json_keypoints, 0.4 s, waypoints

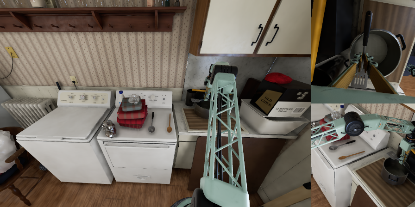R 726 -819 167, 0 0 -100, -87 49 0, 8. Base. Camera 60 169 762, 75 -38 -53, -45 -89 0
{"arm": {"points": [726.4, -818.9, 287.1, 738.1, -825.3, 167.0, 714.0, -811.8, 167.1]}, "base": [0.0, 0.0, 0.000]}

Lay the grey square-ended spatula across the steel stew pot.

{"arm": {"points": [726.0, -818.5, 281.9, 747.7, -830.7, 161.9, 704.1, -806.4, 161.9]}, "base": [0.1, 0.1, 0.000]}
